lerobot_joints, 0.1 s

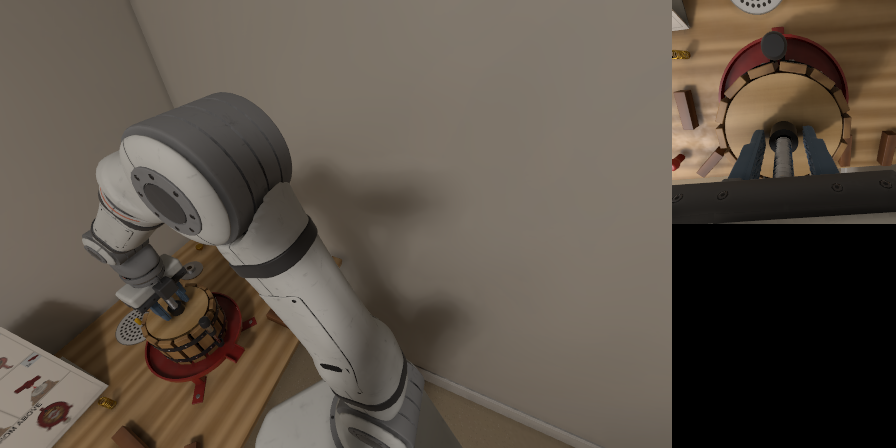R joints -39 22 109 0 50 0, 439 307 222, -1 -1 -100, 63 -78 0, 40. Torso joints 508. Base. Camera -3 112 765, 65 -34 -68, -46 -89 0
{"j1.pos": -39.1, "j2.pos": 21.6, "j3.pos": 108.7, "j4.pos": -0.1, "j5.pos": 50.1, "j6.pos": 0.2, "grip.pos": 37, "t1.pos": 508.1, "forward.pos": 0.0, "left.pos": 0.0, "turn_left.pos": 0.0}

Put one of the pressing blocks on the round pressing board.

{"j1.pos": -39.1, "j2.pos": 19.4, "j3.pos": 106.8, "j4.pos": -0.1, "j5.pos": 54.1, "j6.pos": 0.2, "grip.pos": 37, "t1.pos": 508.3, "forward.pos": 0.0, "left.pos": 0.0, "turn_left.pos": 0.0}
